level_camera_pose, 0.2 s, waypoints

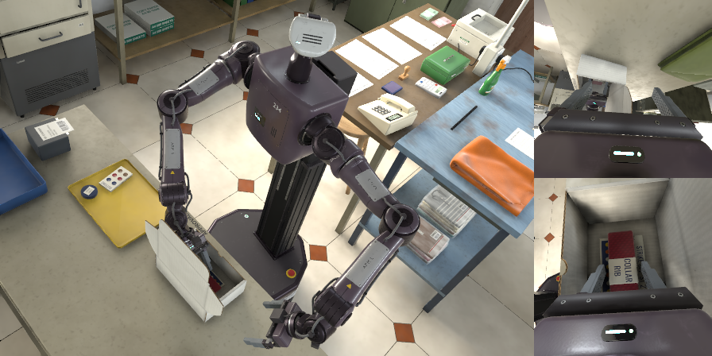R 25 1333 734, 44 78 -45, -71 0 -70, 65. L 199 1216 533, -63 72 30, -44 0 -90, 110. Base. Camera 1364, 14 74 65, 98 -18 0
R506833434544578455429500430065 L550804383437572530456500410110 B500500500

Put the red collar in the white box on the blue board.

R506833434544578455429500430068
